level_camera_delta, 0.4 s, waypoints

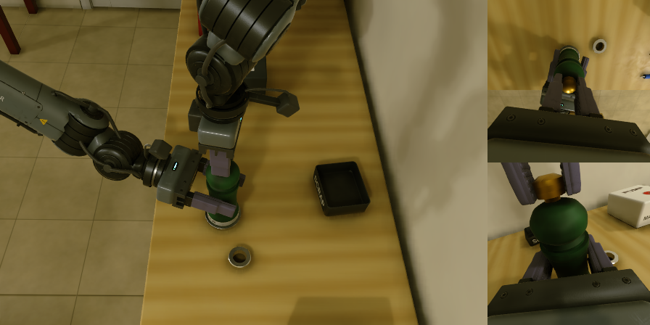R 4 654 403, 95 17 -25, -25 0 -97, 54. L -13 563 408, 0 100 0, -18 0 -98, 24. Base. Camera 1589, 3 81 58, 100 -4 0

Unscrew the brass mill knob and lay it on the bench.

R499501500500500500490 L500500501501399500476 B500500500
